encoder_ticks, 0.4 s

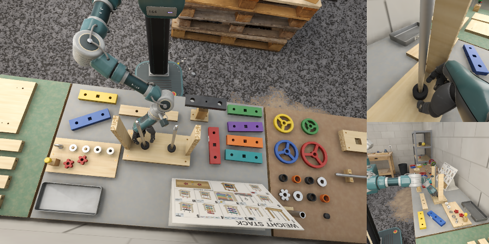R joints 90 15 -114 82 53 -92 168, 652 -69 58, 49 5 -87, 11 -99 1, 29, tips 15 16 124, 16 77 126, 6 44 74, -10 41 65, -21 39 59. Torso joints 594. Base. Camera 879 3 933, -34 12 -93, 6 99 10
3072,2219,755,2983,2652,1002,3965,29,15,16,124,16,77,126,6,44,74,-10,41,65,-21,39,59,594,0,0,2048

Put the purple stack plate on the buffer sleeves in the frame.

3107,2237,759,3134,2659,974,3926,29,15,17,124,16,77,125,6,44,73,-10,41,66,-21,39,59,599,0,0,2048
